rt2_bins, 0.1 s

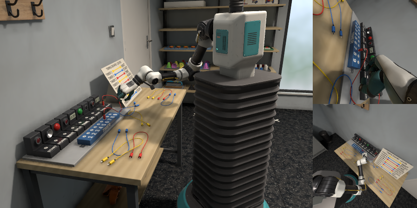R 460 -413 822, 31 -39 -87, 91 38 15, 11, tips 17 29 106, 17 66 108, 6 43 74, -10 40 66, -21 39 60. Base. Camera 878 947 1307, -40 -85 -34, -90 44 -3

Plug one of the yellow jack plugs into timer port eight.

0 122 140 126 140 134 123 225 128 128 128 128 128 128 128 128 128 128 128 128 128 128 128 128 128 128
